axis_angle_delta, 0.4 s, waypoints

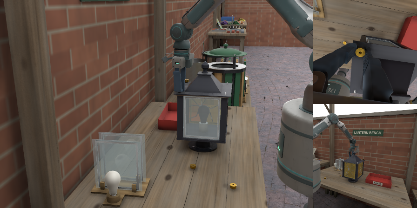R 604 -148 305, 1 0 -100, 1 -100 0, 23. Base. Camera 166 1273 684, 35 -89 -29, -93 -36 -1

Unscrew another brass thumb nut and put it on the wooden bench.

position: 0.5 0.2 0.0; rotation: 0.00 0.00 1.00 27.1; gripper: 1.9
base: 0.0 0.0 0.0
